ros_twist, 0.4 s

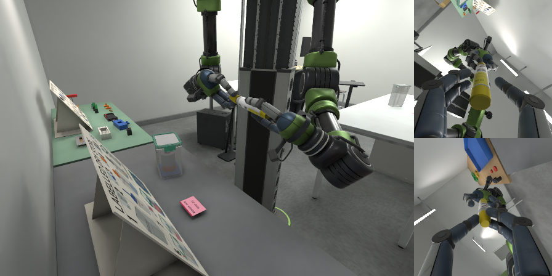R 448 76 330, 37 91 -21, -53 2 -85, 10, tips 0 -13 144, 12 13 146, -12 14 145. L 477 149 316, -37 -90 22, 76 -16 63, 41, tips 0 30 145, 12 -29 146, -12 -29 147. Base. Camera 989 316 457, -79 -48 -39, -51 86 -1

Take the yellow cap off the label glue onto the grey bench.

right_twist: {linear: {x: 0.000, y: 0.000, z: 0.000}, angular: {x: 0.00, y: 0.00, z: 0.00}}
right_gripper: {position: 0.000}
right_thumb: {thumb_x: 0.000, thumb_y: 0.000, thumb_z: 0.000}
right_index: {index_x: 0.000, index_y: 0.000, index_z: 0.000}
right_middle: {middle_x: 0.000, middle_y: 0.000, middle_z: 0.000}
left_twist: {linear: {x: 0.000, y: 0.000, z: 0.000}, angular: {x: 0.00, y: 0.00, z: 0.00}}
left_gripper: {position: 0.019}
left_thumb: {thumb_x: 0.000, thumb_y: -0.026, thumb_z: -0.001}
left_index: {index_x: 0.000, index_y: 0.026, index_z: -0.001}
left_middle: {middle_x: 0.000, middle_y: 0.027, middle_z: -0.001}
cmd_vel: {linear: {x: 0.000, y: 0.000}, angular: {z: 0.000}}
